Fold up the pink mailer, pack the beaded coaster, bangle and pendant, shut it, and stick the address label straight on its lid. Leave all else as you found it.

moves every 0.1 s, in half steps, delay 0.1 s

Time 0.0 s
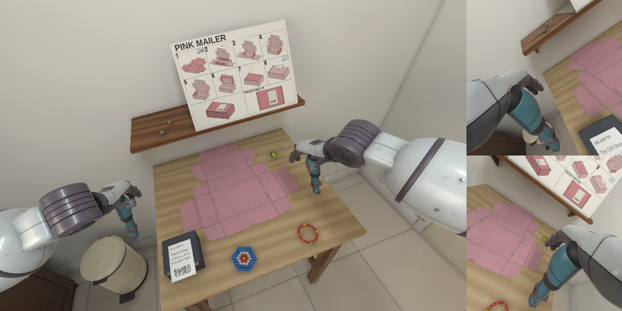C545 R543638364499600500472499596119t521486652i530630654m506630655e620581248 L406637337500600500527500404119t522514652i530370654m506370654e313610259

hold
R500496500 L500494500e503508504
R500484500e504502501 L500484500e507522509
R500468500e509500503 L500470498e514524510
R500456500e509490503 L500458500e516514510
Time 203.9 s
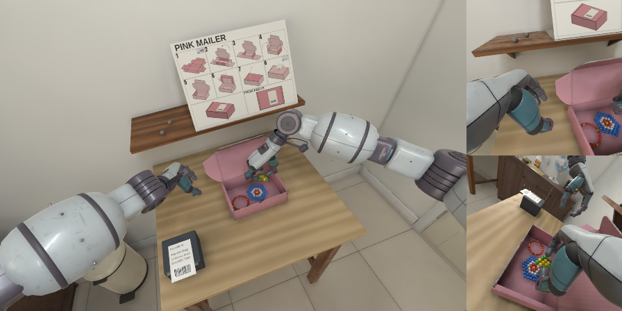C545 R507665383500600500404500472017t524532633i525585636m508555582e626620337 L447648368540590518541500409046t522476653i530409655m506409654e380569236

R489576496t500503499i501495498m500500499
R500572500i501495498m500501498e498526490
R500558500t499502500i500497499
R500544500m501500500
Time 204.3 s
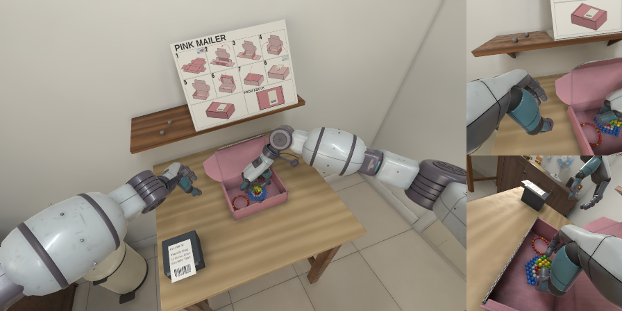C545 R503680381500600500404500472017t524532633i526584635m508555582e622627335 L447648368540590518541500409046t522476653i530409655m506409654e380569236

R500534500m500500502
R502518500
R502508500t501502499
Rt501503499i501497499
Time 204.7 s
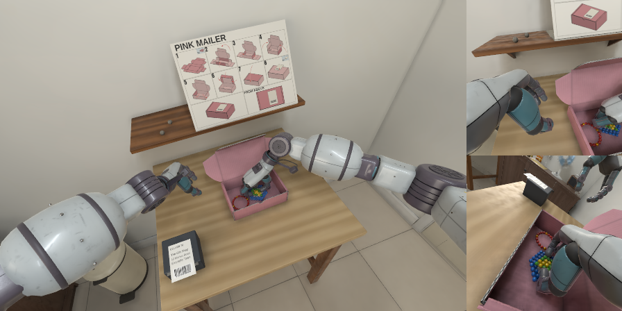C545 R502687381499600500404499472018t523531634i526584635m509555583e622630334 L447648368540590518541500409046t522476653i530409655m506409654e380569236

Ri501496499m500500499
R500500500t501504499i501495499m500500498
R500500500m500500497
Rm500500497
hold
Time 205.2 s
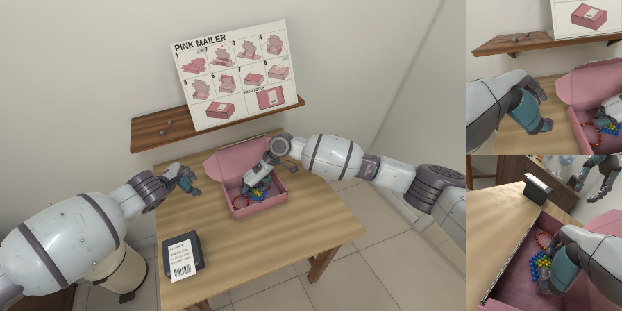C545 R502687381499600500404500472018t524531633i526584635m509555581e622630334 L447648368540590518541500409046t522476653i530409655m506409654e380569236

R500500500
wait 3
Ri500496499
Rt500502499i500498499
Rt500499500i501500500
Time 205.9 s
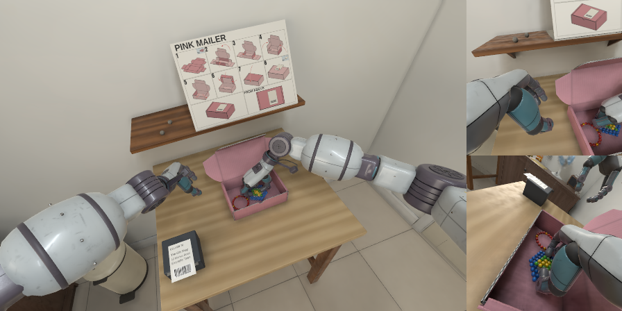C545 R502687381500600500404500472018t524531634i526584635m509555579e622630334 L447648368540590518541500409046t522476653i530409655m506409654e380569236

Ri500501500
Rt500499500
Rt500499500i500501500
Rt500498500i500502500
Rt500493501i499506500m500500501
Rt500494500i499507500m500499507
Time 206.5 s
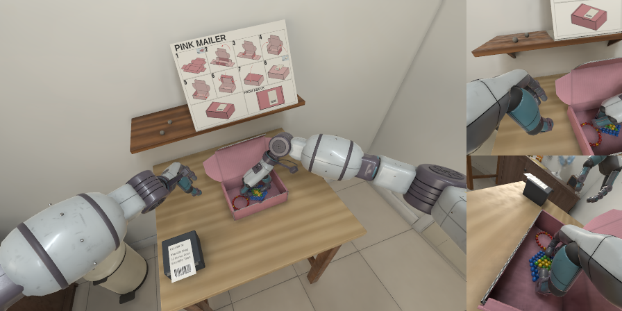C545 R502687381500600500404500472021t524529634i526586635m509555579e622630334 L447648368540590518541500409046t522476653i530409655m506409654e380569236

Rt500497499i498507500m500500507
Rm500500507
R500486500m500500507
R502464500t500501500m500499506
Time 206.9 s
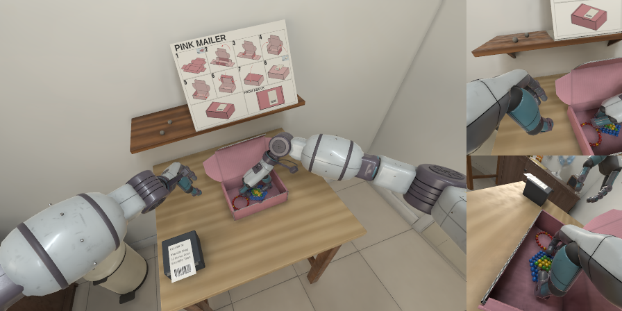C545 R502687381499600500404500472029t524524633i524593635m509555586e622630334 L447648368540590518541500409046t522476653i530409655m506409654e380569236

R504438499i500498500
R508420499m500500502
R516414501500502500500e520460509
R529420506500506500500i500499500e531460505
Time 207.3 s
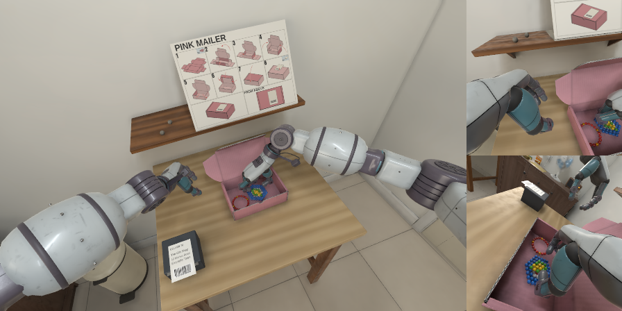C545 R503675381499600500404499472027t524525633i524592635m509554592e624626335 L447648368540590518541500409046t522476653i530409655m506409654e380569236

R549438517500514500500e546466497
R571458527498522500500e561476486
R563476527498518500500
R533492515
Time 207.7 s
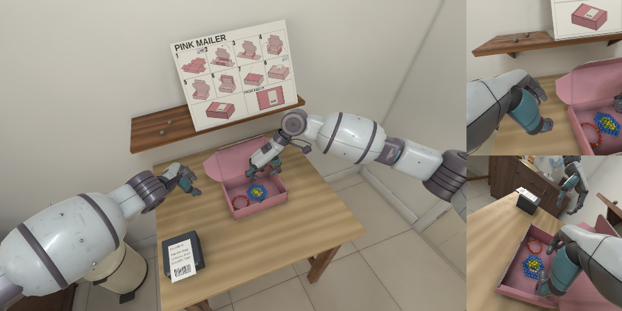C545 R513662384500600501402500481027t524525633i525592635m509554593e633619335 L447648368540590518541500409046t522476653i530409655m506409654e380569236

R505500503500502500500
hold
hold
Le498510500
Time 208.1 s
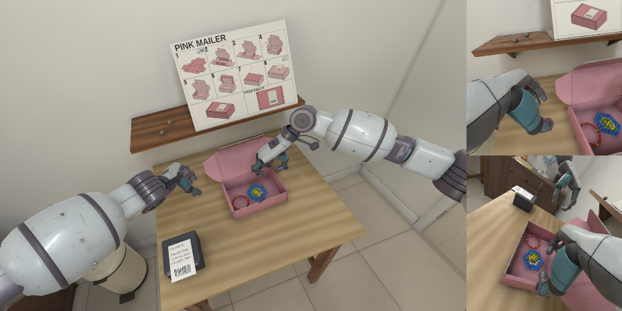C545 R517660386499600500401499485027t524525633i525592635m509554593e637618334 L447649368540590518541500409046t522476653i530409655m506409654e380569236

Re500502500 Le495532493
Le493546491
Le492550489
Le494548491
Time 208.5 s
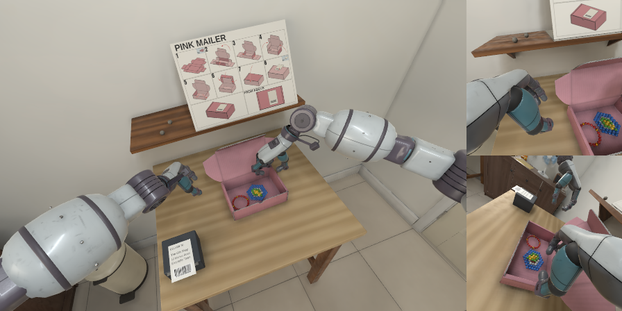C545 R517660386499600500401499485027t524525633i525592635m509554593e637618334 L447648368540590518541500409046t522476653i530409655m506409654e379574235

Le497546494
Le497544492
Le499550494
Le499548492
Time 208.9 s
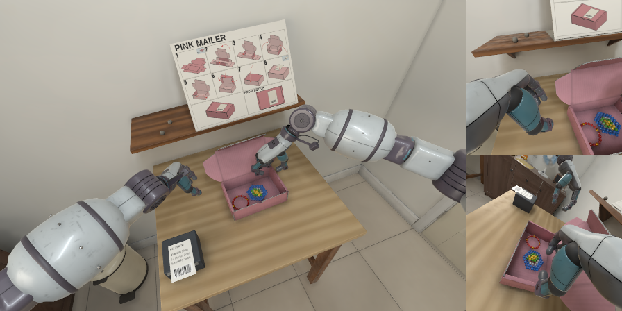C545 R517661386499600500401499485027t524525633i525592635m509554593e637618334 L447648368540590518541500409046t522476653i530409655m506409654e378584234

L498500500500500500500e501546494
Le501546494
Le503546495
Le503548493
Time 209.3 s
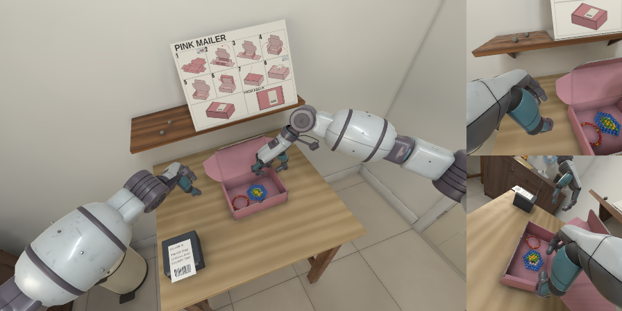C545 R517660386499600500401499485027t524525633i525592635m509554593e637618334 L447648368540590518541500409046t522476653i530409655m506409654e378593232

Le505546495
Le505546495
Le508548497
Le510550498
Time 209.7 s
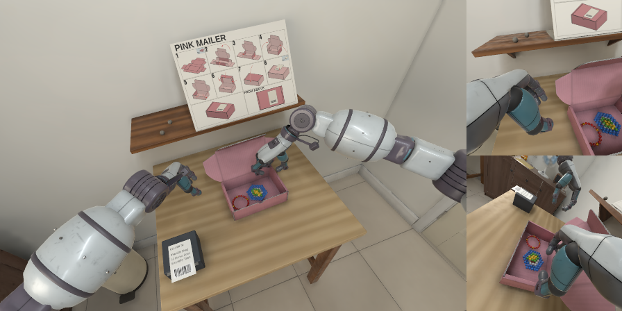C545 R517660386499600500401499485027t524525633i525592635m509554593e637618334 L447648368540590518541500409046t522476653i530409655m506409654e379603232

Le512550500
Le512548500
Le514548500
Le516550501
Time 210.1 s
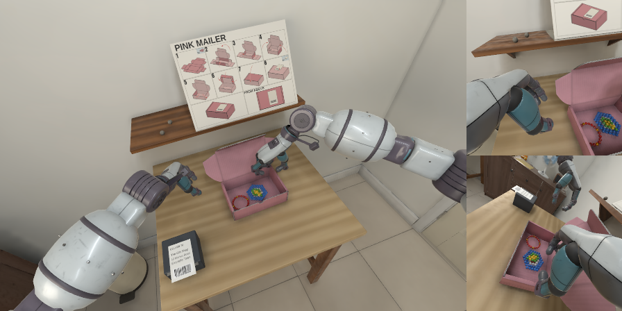C545 R517660386499600500401499485027t524525633i525592635m509554593e637618334 L447648368540590518541500409046t522476653i530409655m506409654e382614231

hold
hold
L500498500
hold
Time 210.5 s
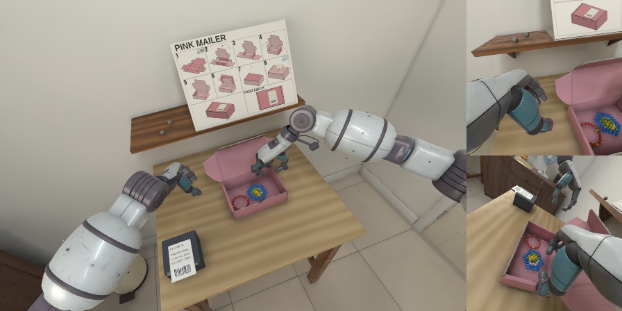C545 R517660386499600500401499485027t524525633i525592635m509554593e637618334 L447648368540590518541500409046t522476653i530409655m506409654e384620231

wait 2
Rt501499502i500501503m500500501
Rt501493511i500510513m499502516
Rt500479519i502525519m498519543
Rt501468517i503532514m497556557
Rt500470508i506526505m498570543
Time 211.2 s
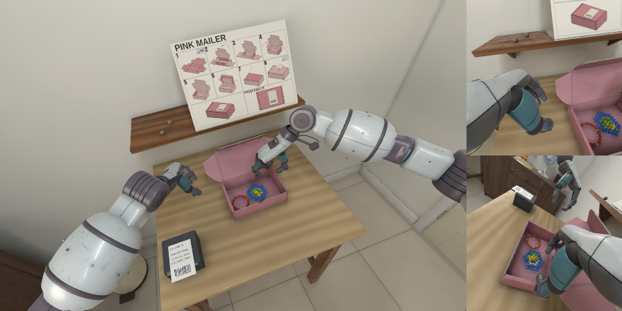C545 R517660386499600500401499485043t525517645i524604649m508556612e637618334 L447648368540590518541500409046t522476653i530409655m506409654e384620231

Rt497483500m499555517
Rt497493498m500527501
Rm500509499
Rt499500500i500499500m501500500
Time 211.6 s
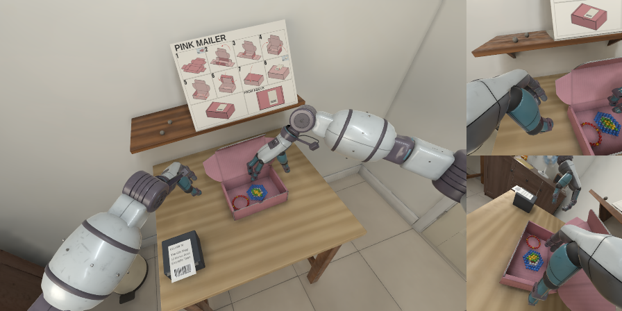C545 R517660386499600500401499485119t522488653i530629654m505627655e637618334 L447648368540590518541500409046t522476653i530409655m506409654e384620231

R511494502496508501500t499504501i500496501m500495500 L497498519
R528488508492522501500t499506502i500499500m500499500 L494496550
R540482512490532502500t500509502i499500500m500499500 L493494570
R545484515488536502500t500503500i500504498m500498500 L492494576
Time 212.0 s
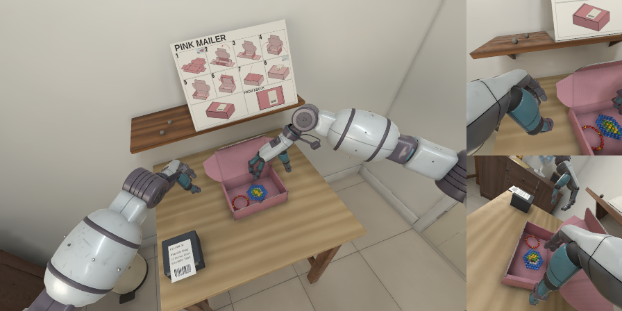C545 R519659386499600498400499492112t521490653i530621656m506626655e639618333 L446648372540590518541500409046t522476653i530409655m506409654e385620235

R543482514488536504500t500505500i500500499m500493500 L493494556502500500500
R540482512488536504500t500506500i500496499m500491500e546484481 L496496525
R542480510488534502500t500508500i500496498m500489500e544480481
R542478510488534502500m500489500
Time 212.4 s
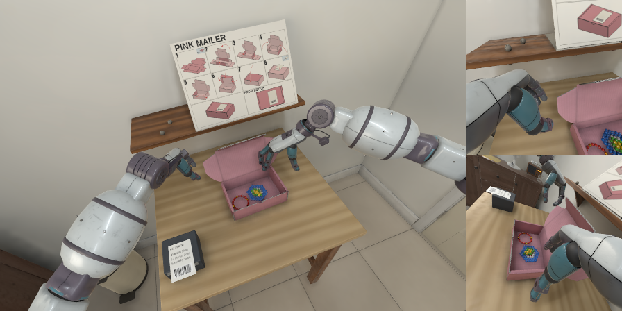C545 R528655389495599490402497519101t521497655i529618657m506620655e649615329 L445647384541590518541499409046t522476653i530409655m506409654e389621244

R542482512488534504500t500503498i500497499m500489500
R543484514488534504500t500505499i500494500m500489500
R543482514488534502500t500508500i500490500m500489500
R542480512488536502500t500510500i500489500m500489500
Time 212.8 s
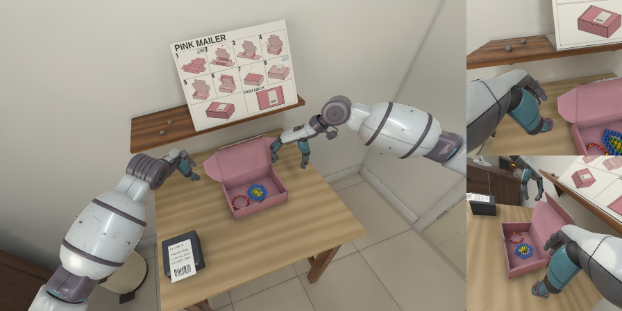C545 R537651391490598483410498543085t521505653i529613655m506606655e657612324 L445647383540590518541500409046t522476653i530409655m506409654e389621244

R532486521490538504500t500511500i500489500m500489500 L500500500
R516492536493542507500t500510500i500490500m500495500
R504498550494546511500t500510500i500489500m500496500e508494497
R499498555494550511500t500499500i500499500
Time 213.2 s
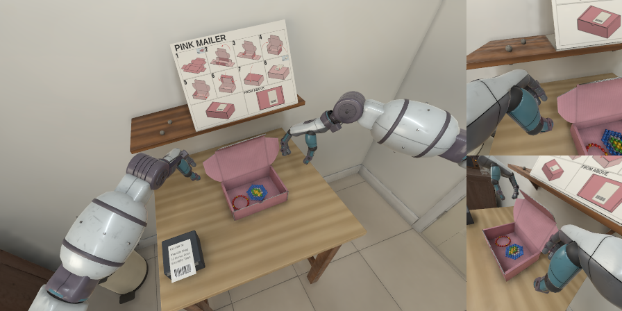C545 R543648396481596479426500567059t521517653i529599655m506593655e662610321 L445647383540590518541500409046t522476653i530409655m506409654e389621244

R499498555494550511500t500503500i500498500m500496500
R496498553494550513500t500500499i501497500m500499500
R496498553494550513500t500505500
R497498555496550511500t500501500i500499500
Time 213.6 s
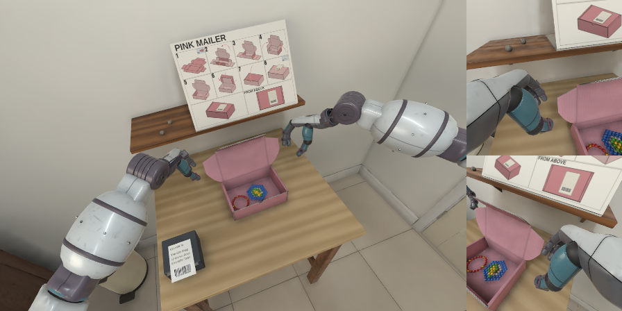C545 R542647408466592483454499589051t521521653i530594655m506590655e662610321 L445647384540590518541500409046t522476653i530409655m506409654e389621244

R498498541497538509500t500505500i500498500m500499500
R497500519t500501500i500499500m500501500
Rt500502500i500498500m500499500
Ri500500499m500501500
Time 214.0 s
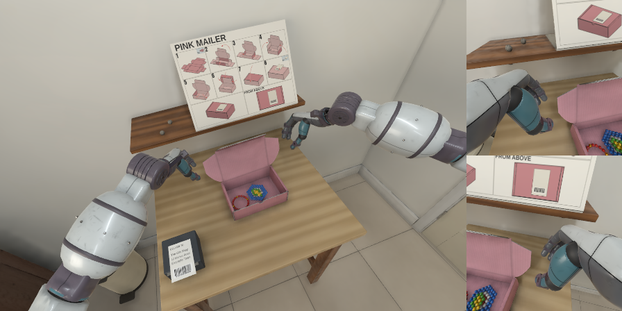C545 R542647416456589490478501598046t522524653i530591655m506591655e660612322 L445647384540590518541500409046t522476653i530409655m506409654e389621244

Rt499500500i500499500m500499500
R484502499500504500500t500501500 L513502508500496498500t500498500i500501500
R459506498500508502500t500504500i500497500m500498500e478504514 L534504523501492496500t500494499i500503499m500502499
R441510497499512504500t500502500i500499500 L548508535503488495500t500498500i500502500m500502500
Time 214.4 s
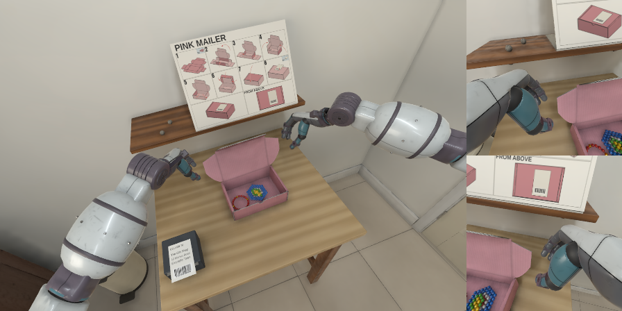C545 R540647416456589491479500598045t521525653i530590655m506591655e659612323 L446647384541589519542500409046t522475653i530409655m506409654e390622244

R439508499499514506500i500499500 L552508536503486495500m500501500
R451506496501514506500t500504499i500497499m500498499 L543506526503484495500t500497500i500502500m500501500
R471502494501516506500t500501500i500498500m500498500 L528500514503482495500t500499500i500501500m500501500
R489500492501520508500t500504500i500496500m500495500 L516498501505482495500t500496500i500504500m500505500e507510503
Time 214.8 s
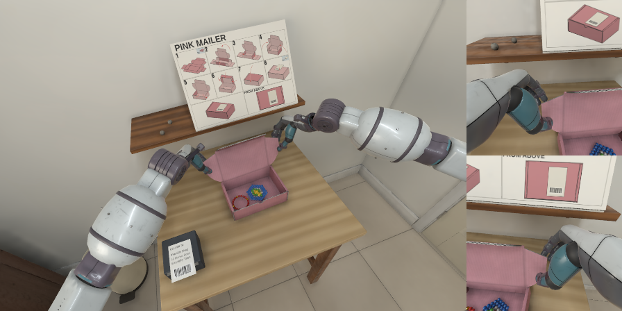C545 R528648416452588494488500599041t521527653i530588654m506589654e652615326 L456648391542587524551500414041t522472653i530411654m506411654e396626252

R498498490501520508500 L509498494507480493500t500497500i500504500
R500500490501520508500t500504500i500496500m500495500 L505500491505480493500t500497500i500504500m500505500
R501500492501520508500t500503500i500496500m500495500 L503502493505480493500t500497500i500504500m500505500
R501502496499514506500t500503500i500496500m500495500 L503500495503484495500t500497500i500504500
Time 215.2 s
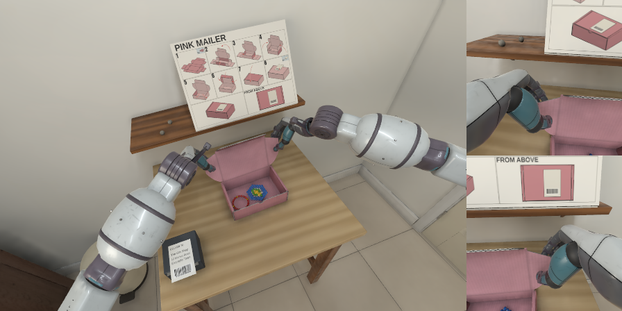C545 R527648414447585502503499600032t522531653i530584654m506584654e653618325 L458648391542584534563500422033t522469653i530415654m506416654e397629252

R500500498501506504500t500503500i500496500m500495500 L502500498502492498500t499497500i500504500m500505500
Rt500504500i500496500m500495500 Lt499496500i500504500m500505500
Rt500504500i500496500m500495500 Li500504500m500505500
R500500500t500504500i500495500m500495500 Lt500496500i500504500m500505500
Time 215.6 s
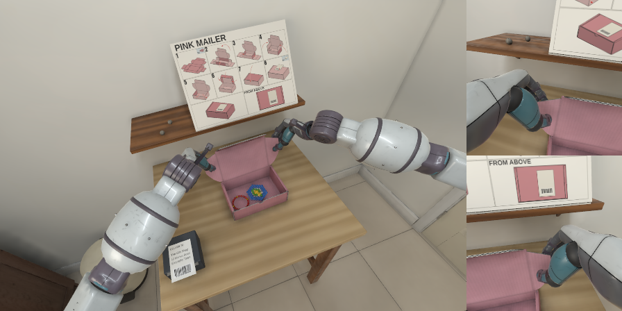C545 R527648414444583506509499600023t522535653i530579654m506578655e653620324 L458648390541583538568500427024t521465653i530420654m506422654e398631251

Rt500504500i500495500m500495500 Lt500496500i500504500m500505500
Rt499504500i500495500m500495500 Lt500496500i500504500m500505500
Rt499504500i500495500m500494500 L502500502t500496500i500505500m500505500
Rt500504500i500495500m500494500 Lt500496500i500505500m500505500
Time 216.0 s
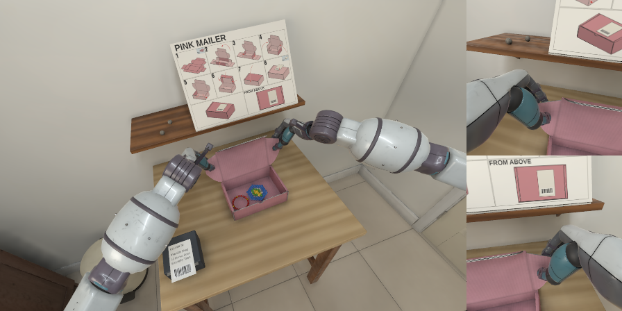C545 R527648414445583506509499600012t522540653i530573655m506572655e653620324 L458648390541583538568500427014t521460653i530425655m506428654e398631252

Rt500504500i500495500m500494499 Lt500496500i500505500m500505500
Rt500502500i500495500m500499499 Lt500496500i500505500m500502500
Rt500503499i500499499m500498499 Lt500501500i500505500m500500499
R500500500t501508497i500497498m500496498 L500502500t500498499i500501499m500502499
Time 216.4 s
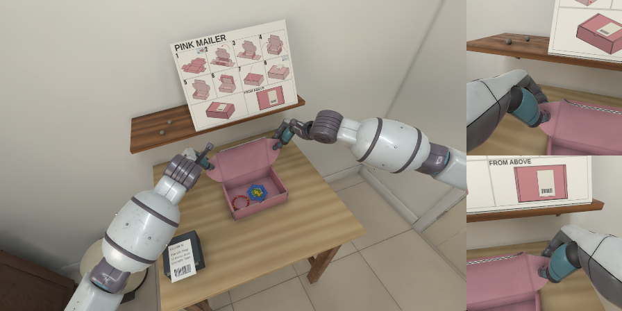C545 R527648414445583506509499600004t521542653i530567655m506567655e653620324 L459648391541583538568500427005t521457653i530431655m506432655e398631252

Rt501512496i500494497m500494497 Lt501493498i500503498m500504498
Rt501513496 Lt501487496i500505497m500506498
Rm501494497 Lt501486496i500506498m500506498
Ri499495498
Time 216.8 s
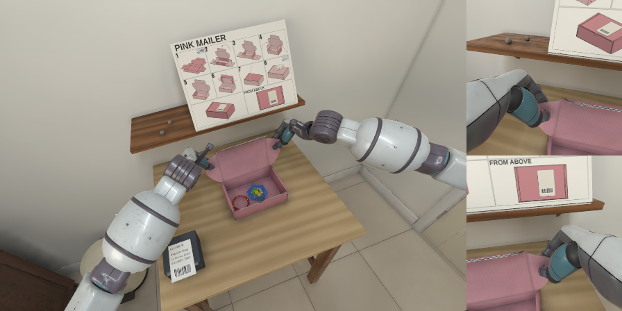C545 R527648414445583506509499600000t521545652i530565653m505567654e653620324 L459648391541583538568500426002t522455653i530435653m506432655e398631252

hold
Rm500494498 Li499506498m501506497
R500500500500502500500
R501500496501514504500e502502498 L501500494504488497500
R503500491502526510500 L502500489509474493500
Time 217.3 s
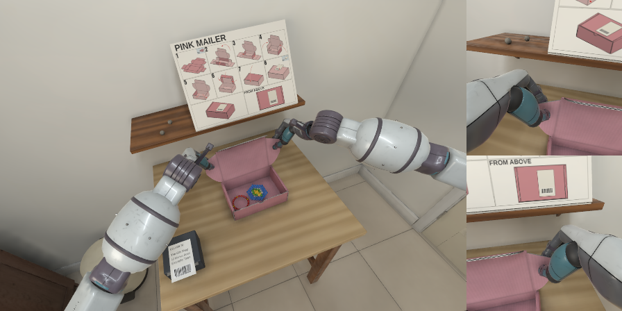C545 R527648414445583506510499600000t521545652i529565653m506567655e653620324 L459648391541583538568500426000t522455653i529435653m506433654e398631252

R504498487502534514500 L506500485511466490500
R504498485504536514500 L508500485511464490500e516530499
R501498478506534513500 L511498480511464492500
R499496470506534513500 L516498475513466494500
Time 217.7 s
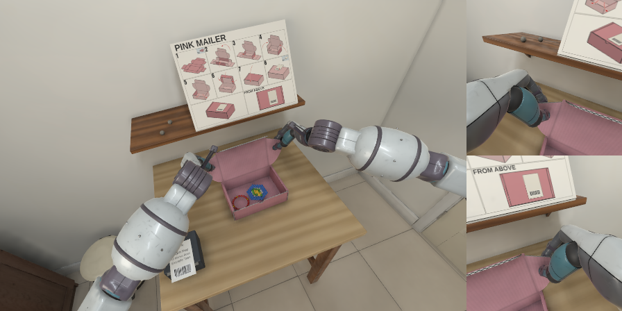C545 R527648412440578520531500595000t520545652i529564653m506567655e653624322 L459648388537577552582499442000t521455653i529436653m506432654e400636251

R496496464506530511500e489526496 L524496474511470494500
R490494463506524509500 L531496477510476496500
R482496464503518508500t504511497i500494498m501492496 L535496480506482497500
R476500465503514506500 L540500484504486497500
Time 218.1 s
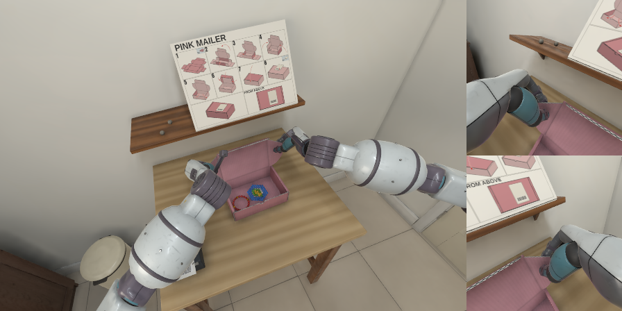C545 R528646406440571536551499586000t519547652i529565653m506568655e652630321 L463646384527571565592500461000t520453652i529435654m506432655e405643251

R472500466501510504500 L541500490504490499500t503490497i500509496e526514522
R467502469500506502500t503509497i500490496m500496498 L544500495504492499500e526510524
R462500478i500491497m500498500 L543500503i500509497m499502500e529508528
R459502484t500508497i500491497m500500501 L540502512t501492497i500509497m499500500e529506528
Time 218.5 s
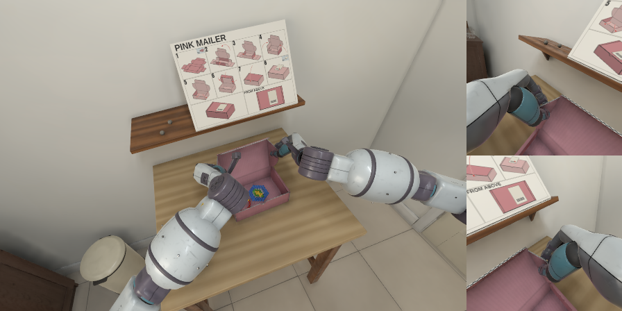C545 R524646400441569542558500581000t523546653i529569655m506562653e647634321 L469646381522569569595500470000t522453652i529431654m507436653e410646255

R466502487t498504499i500495498m501500500 L532502511t499496499i500506498m501500500e517504520
R476502488t497500500i500496499m500499499 L525502504498506500500t497500500i500505499m501501499
R488502490498490500500t496500500 L516502498498510500500
R497502494498488498500t496501499i500493498m500497498 L505502495498512498500t496500499i501507498m500503498
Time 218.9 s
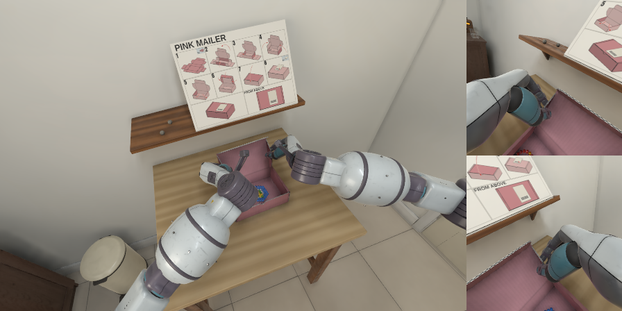C545 R520646398443569544560499580007t526544653i529577657m507567655e643636323 L473646382520569570596500472007t525454653i529423657m506432655e413647259

R504504501498488498500t497501499i500493498m500499498 L495504497498510498500t497499499m500502498
R507502503498490498500t498500499i501495498m500501499 L490504500498510500500t497500499i501506497m500499499
R511502504498490498500t497495499i501500497m500509499 L488502500496510501500t498505499i500501497m500492500
R511502506498490498500t497490499i501504497m500514501e523484494 L488500498496510501500t498510499i500496497m500487501
